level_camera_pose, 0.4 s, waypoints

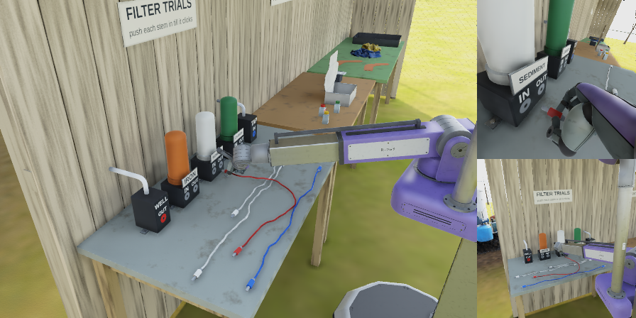R -50 799 1310, -44 88 17, 36 -1 93, 0, tips 18 37 104, 19 60 102, 7 32 70, -8 29 64, -17 31 56. Base. Camera 837, 0 48 88, 100 1 0
R488700577456588517536499593000t500500500i500500500m500500500r500500500l500500500 B500500500

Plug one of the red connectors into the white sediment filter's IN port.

R485701577456588518537499593000t503524477i505478483m500500501r500500499l501500501
